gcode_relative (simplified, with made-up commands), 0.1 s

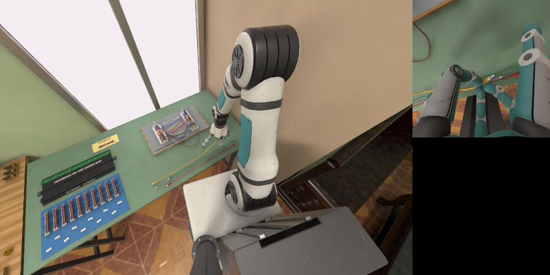R 422 -40 67, -3 -1 -100, -87 -50 3, 4, tips 0 -10 132, 103 -33 137, 7 9 133, -6 7 133, -102 -33 138. Base. Camera 7 167 832, 50 -15 -85, -29 -96 0

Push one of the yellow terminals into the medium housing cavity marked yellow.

G91 G1 X7.9 Y8.0 Z5.5 A1.3 B-1.8 C7.5 S0.0
M100 (index) -1.6 0.2 0.6
M100 (middle) -0.6 -1.0 -0.5
M100 (ring) 0.5 -1.0 -0.5
M100 (little) 2.1 0.7 1.4
